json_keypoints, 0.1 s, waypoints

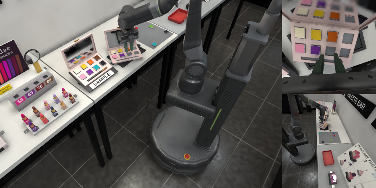R 462 45 919, 0 0 -100, -53 -85 0, 24. Camera -49 921 1708, 28 -58 -77, -89 -45 1
{"arm": {"points": [462.0, 44.6, 1038.9, 473.5, 63.6, 918.9, 449.9, 25.9, 918.9]}}

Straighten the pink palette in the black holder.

{"arm": {"points": [448.1, 24.1, 1034.1, 462.5, 41.1, 914.1, 433.1, 7.6, 914.1]}}
